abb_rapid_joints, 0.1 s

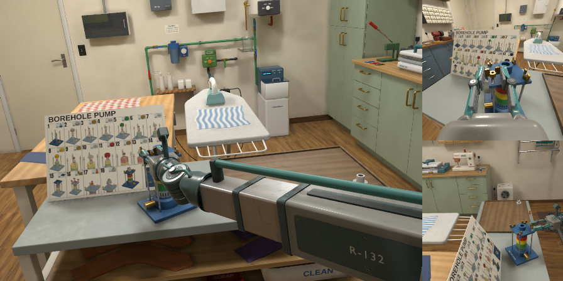R joints -39 82 84 84 -112 -20 113, 751 467 209, 94 35 0, 35 -94 0, 30. Torso joints 663. Camera -205 356 581, 94 -5 -35, -9 -99 -8
MoveAbsJ [-38.6,82.3,84.3,84.3,-111.9,-19.7,112.9], vmax, fine, tool0;
g_MoveTo 29.9;
Set_torso [663.5];

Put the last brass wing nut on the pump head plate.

MoveAbsJ [-38.7,81.7,85.1,85.1,-112.7,-20.6,113.9], vmax, fine, tool0;
g_MoveTo 22.4;
